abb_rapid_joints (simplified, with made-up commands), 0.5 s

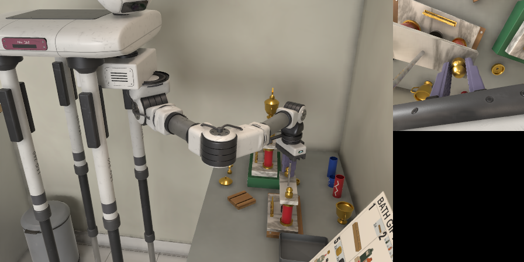R joints 49 91 -93 111 -90 87 -151, 705 53 152, 0 0 -100, -54 84 0, 25. Torso joints 669. Base. Camera 625 -1096 856, -19 88 -44, 98 20 -3
MoveAbsJ [48.8,90.7,-92.6,110.6,-90.3,87.2,-151.2], v10, fine, tool0;
g_MoveTo 24.8;
Set_torso [669.2];
Set_base [0.0,0.0,0.0];

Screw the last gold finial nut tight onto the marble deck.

MoveAbsJ [48.7,90.2,-92.4,110.4,-90.6,87.5,-128.8], v10, fine, tool0;
g_MoveTo 12.7;
Set_base [-0.2,0.0,0.0];
